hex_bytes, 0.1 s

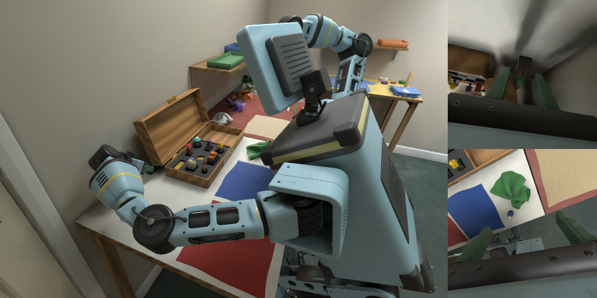R 244 263 920, 0 100 0, 54 0 84, 110. L -299 549 692, 28 68 68, -93 0 37, 42. Base. Camera 1374, 1 55 84, 100 -3 0

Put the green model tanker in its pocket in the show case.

8008008008008008000008077FF8217F58027F79E1800800800
